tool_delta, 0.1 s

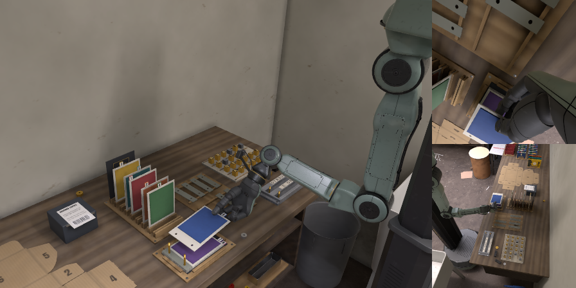R 29 807 1003, -77 13 -62, 9 99 9, 0, tips 19 47 148, 30 65 150, 8 66 149, -13 52 67. Base. Camera 899, 2 48 88, 100 -3 0

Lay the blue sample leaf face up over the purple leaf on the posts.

R499500506500500500500t502518494i498492497m500493497r500500500 B500500500
